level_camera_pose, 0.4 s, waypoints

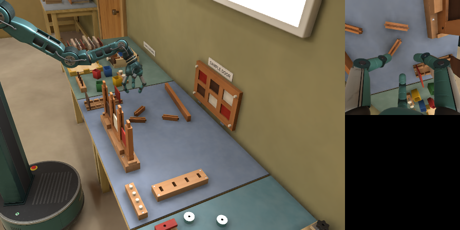R -182 777 1359, -5 100 -3, -93 -3 37, 59, tips 0 -37 152, 33 19 152, -33 19 152. Base. Camera 939, 2 57 82, 100 -4 0
R455694590495600497407497537059t500500500i500500500m500500500 B500500500

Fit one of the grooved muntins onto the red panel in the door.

R456718591497600497408499539058m500501500
